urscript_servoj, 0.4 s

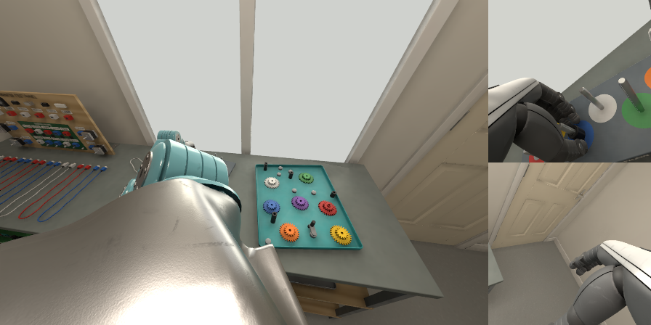R joints 120 26 -61 98 80 -114 66, 459 -111 506, 0 0 -100, 100 0 0, 96, tips 15 -12 123, 21 106 124, 4 106 125. L joints -32 29 78 79 44 -60 0, 42 771 30, 0 0 -100, -36 -93 0, 23, tips 15 -28 124, 24 -65 125, 6 -67 125. Torso joints 315. Base. Head 71 42. Camera 93 79 578, 24 71 -66, 95 -32 0
servoj([2.0969, 0.4554, -1.0698, 1.7059, 1.3958, -1.9832, 1.1594]) # right
rq_move(0) # right
set_thumb([0.015, -0.012, 0.123]) # right
set_index([0.021, 0.106, 0.124]) # right
set_middle([0.004, 0.106, 0.125]) # right
servoj([-0.5577, 0.5070, 1.3633, 1.3850, 0.7756, -1.0390, -0.0047]) # left
rq_move(194) # left
set_thumb([0.015, -0.028, 0.124]) # left
set_index([0.024, -0.065, 0.125]) # left
set_middle([0.006, -0.067, 0.125]) # left
set_torso([0.315])
set_base([0.000, 0.000, 0.0000])
set_head([1.2431, 0.7267])

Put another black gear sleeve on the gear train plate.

servoj([-0.5964, 0.5182, 1.4047, 1.4752, 0.7818, -1.1256, 0.0490]) # left
rq_move(192) # left
set_index([0.024, -0.066, 0.125]) # left
set_base([0.000, 0.000, -0.0001])
